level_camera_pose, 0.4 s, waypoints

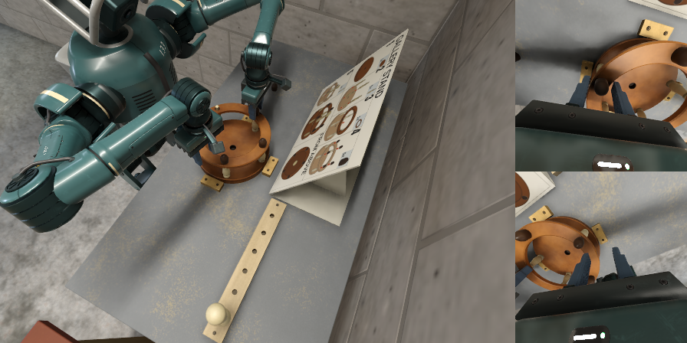R -122 622 401, -1 100 0, -65 0 -76, 40. L 12 694 618, 0 100 0, -44 0 -90, 40. Base. Camera 820, 2 87 49, 100 -2 0
R470655350499600500435500424040 L503673405500600500456500410040 B500500500

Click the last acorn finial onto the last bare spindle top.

R470656350 L503667405500600500456500410040
